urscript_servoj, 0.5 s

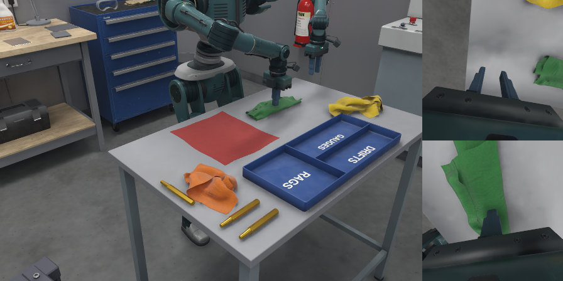R joints 82 10 -111 98 -100 69 5, 361 20 31, -1 1 -100, 100 -5 -1, 0. L joints 86 73 -106 126 -103 74 55, 343 297 92, 1 0 -100, 0 -100 0, 33. Torso joints 470. Base. Camera 1262 -1114 665, -66 57 -49, 66 75 -2
servoj([1.4381, 0.1678, -1.9322, 1.7160, -1.7519, 1.2064, 0.0805]) # right
rq_move(255) # right
servoj([1.5083, 1.2776, -1.8533, 2.1951, -1.8001, 1.2978, 0.9557]) # left
rq_move(178) # left
set_torso([0.470])
set_base([0.000, 0.000, 0.0000])

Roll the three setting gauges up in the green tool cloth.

servoj([1.4347, 0.1609, -1.9203, 1.6403, -1.7263, 1.2054, 0.0079]) # right
servoj([1.5087, 1.2772, -1.8530, 2.1944, -1.7991, 1.2983, 0.9551]) # left
